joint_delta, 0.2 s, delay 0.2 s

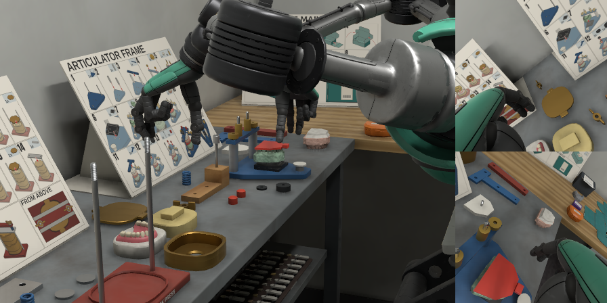R joints 129 55 -120 122 82 -104 151, 443 -266 93, 5 8 -100, 4 -100 -7, 96, tips 15 -12 123, 24 106 124, 6 106 126, -10 40 66, -22 40 59. L joints 125 48 -102 117 72 -74 72, 525 114 174, 0 0 -100, -100 1 0, 73, tips 15 -3 125, 24 -91 126, 6 -91 125, -10 -40 66, -22 -39 60. Torso joints 194. Base. Camera -30 1198 479, 37 -89 -27, -92 -38 -1

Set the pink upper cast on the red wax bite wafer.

R525605470497429490391496t500503501i500497502m500496500r500500501l500500499 L499500499500499501500501t500500500i500500500m500499500r500500500l500500500 B500500500
